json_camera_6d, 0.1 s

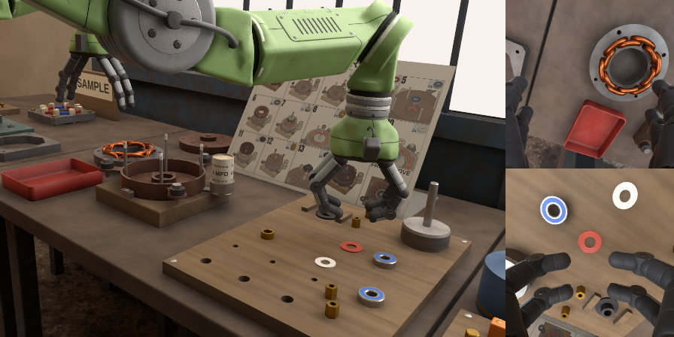R 147 69 693, -6 95 30, -100 -8 6, 35, tips 18 -25 131, 18 26 131, -18 26 131, -18 -26 131. L -338 -150 1018, -6 95 30, 96 14 -25, 126, tips 18 74 147, 18 -74 147, -18 -74 147, -18 74 147. Base. Camera 307, 6 -95 -30
{"right": {"position": [0.147, 0.069, 0.693], "rotation": [-0.077, 0.296, -0.952, -0.996, -0.076, 0.057], "gripper": 0.035, "thumb": [0.018, -0.025, 0.131], "index": [0.018, 0.026, 0.131], "middle": [-0.018, 0.026, 0.131], "ring": [-0.018, -0.026, 0.131]}, "left": {"position": [-0.338, -0.150, 1.018], "rotation": [0.274, -0.274, 0.922, 0.960, 0.136, -0.245], "gripper": 0.126, "thumb": [0.018, 0.074, 0.147], "index": [0.018, -0.074, 0.147], "middle": [-0.018, -0.074, 0.147], "ring": [-0.018, 0.074, 0.147]}, "base": [0.000, 0.000, 0.000]}

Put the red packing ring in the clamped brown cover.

{"right": {"position": [0.146, 0.081, 0.696], "rotation": [-0.077, 0.296, -0.952, -0.995, -0.076, 0.057], "gripper": 0.034, "thumb": [0.018, -0.025, 0.131], "index": [0.018, 0.026, 0.131], "middle": [-0.018, 0.026, 0.131], "ring": [-0.018, -0.026, 0.131]}, "left": {"position": [-0.338, -0.150, 1.018], "rotation": [0.274, -0.273, 0.922, 0.960, 0.136, -0.245], "gripper": 0.126, "thumb": [0.018, 0.074, 0.147], "index": [0.018, -0.074, 0.147], "middle": [-0.018, -0.074, 0.147], "ring": [-0.018, 0.074, 0.147]}, "base": [0.000, 0.000, 0.000]}
